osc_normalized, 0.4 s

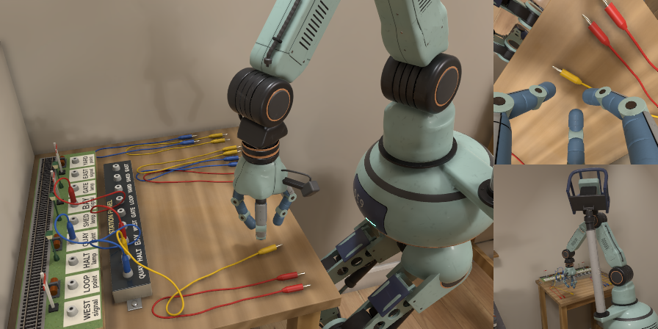R 351 152 68, -3 -1 -100, 98 21 -3, 30, tips 0 -34 147, 15 9 147, -15 9 147. Base. Camera 557 744 612, -24 -80 -55, -96 29 0

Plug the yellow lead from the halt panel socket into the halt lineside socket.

[-0.042, 0.003, -0.018, 0.000, 0.000, 0.000, 0.59, 0.000, 0.000, 0.000, 0.000, 0.000, 0.000, 0.000, 0.000, 0.000, 0.000, 0.000, 0.000]
